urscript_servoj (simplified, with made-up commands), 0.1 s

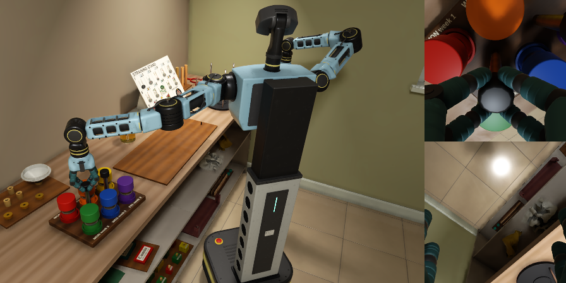R joints -23 126 28 122 119 -73 -47, 393 -263 285, 0 0 -100, 0 100 0, 112, tips 19 -66 131, 19 66 131, -19 66 131, -19 -66 131. L joints 93 135 -98 50 -88 84 -170, -103 756 166, -1 0 -100, 7 -100 0, 4, tips 20 10 130, 19 -11 130, -19 -9 130, -19 11 130. Torso joints 743. Base. Camera -1105 650 927, 81 -29 -51, -30 -95 6
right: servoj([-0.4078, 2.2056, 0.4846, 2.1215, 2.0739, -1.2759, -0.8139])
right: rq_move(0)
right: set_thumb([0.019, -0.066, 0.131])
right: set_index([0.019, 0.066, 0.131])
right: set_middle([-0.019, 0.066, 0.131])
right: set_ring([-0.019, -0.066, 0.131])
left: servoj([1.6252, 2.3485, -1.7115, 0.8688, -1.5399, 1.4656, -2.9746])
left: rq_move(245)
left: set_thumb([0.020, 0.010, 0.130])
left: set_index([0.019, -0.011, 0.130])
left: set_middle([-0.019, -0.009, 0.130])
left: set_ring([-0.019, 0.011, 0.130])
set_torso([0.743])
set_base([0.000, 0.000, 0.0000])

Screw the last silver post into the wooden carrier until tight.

right: servoj([-0.4085, 2.2055, 0.4845, 2.1206, 2.0738, -1.2759, -0.8148])
left: servoj([1.6216, 2.3513, -1.7124, 0.8785, -1.5369, 1.4657, -2.8546])
left: rq_move(255)
left: set_thumb([0.019, 0.005, 0.127])
left: set_index([0.019, 0.001, 0.124])
left: set_middle([-0.019, 0.002, 0.124])
left: set_ring([-0.019, -0.001, 0.125])
set_base([0.000, 0.000, 0.0001])
